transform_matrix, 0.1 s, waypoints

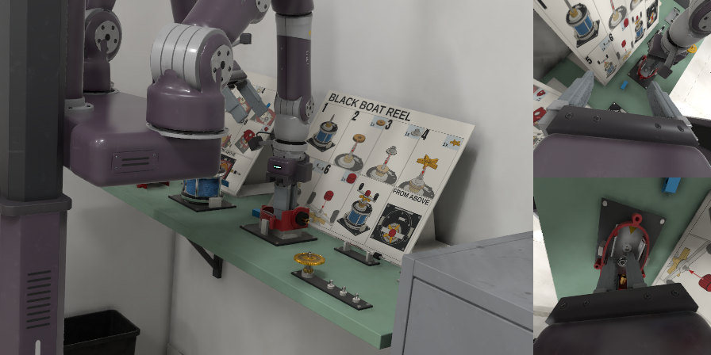R 391 -40 44, 0 0 -100, 91 42 -1, 19. L 425 147 218, 34 -61 -71, -87 -50 1, 94. Base. Camera -615 -1272 511, 59 77 -24, 80 -59 8
right matrix: -0.423 0.906 -0.004 0.391 0.906 0.423 -0.004 -0.040 -0.002 -0.006 -1.000 0.044; gripper: 0.019
left matrix: 0.355 -0.869 0.345 0.425 -0.615 -0.495 -0.613 0.147 0.704 0.006 -0.710 0.218; gripper: 0.094
base: 0.000 0.000 0.000

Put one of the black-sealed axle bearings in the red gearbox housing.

right matrix: -0.422 0.906 -0.006 0.392 0.906 0.422 -0.006 -0.041 -0.002 -0.008 -1.000 0.060
left matrix: 0.355 -0.869 0.345 0.425 -0.615 -0.495 -0.614 0.147 0.704 0.006 -0.710 0.218
base: 0.001 0.000 0.000
